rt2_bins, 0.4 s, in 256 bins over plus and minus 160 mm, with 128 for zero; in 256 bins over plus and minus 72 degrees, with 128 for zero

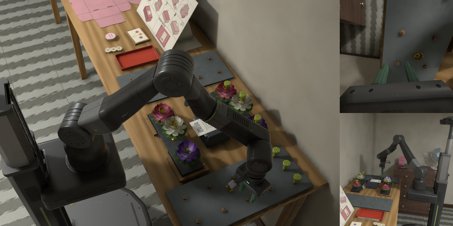R 543 -348 874, 0 0 -100, -32 95 0, 41. Base. Camera 65 -868 2060, 23 61 -76, 94 -34 0

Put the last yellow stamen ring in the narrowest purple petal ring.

0 112 167 132 128 128 130 159 128 128 128
